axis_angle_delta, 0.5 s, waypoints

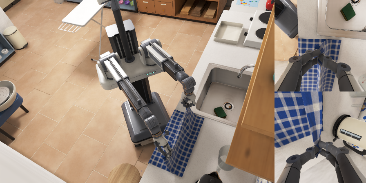R 857 -10 1060, 57 12 -81, 61 60 51, 0, tips 0 -10 145, 12 3 146, -12 4 148. L 580 256 1062, 1 1 -100, 68 73 1, 0, tips 0 4 145, 12 -7 146, -12 -9 146. Camera 1329 -107 2336, -62 4 -78, 28 94 -17

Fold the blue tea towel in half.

right position: -4.1 -4.6 -4.9; rotation: -0.35 0.92 0.17 15.4; thumb: 0.0 3.1 -1.9; index: 0.0 -2.2 -1.2; middle: 0.0 -2.5 -1.6
left position: -4.2 -4.6 -4.9; rotation: -0.83 0.48 0.29 0.1; thumb: 0.0 -2.9 -1.9; index: 0.0 2.2 -1.1; middle: 0.0 2.3 -1.3
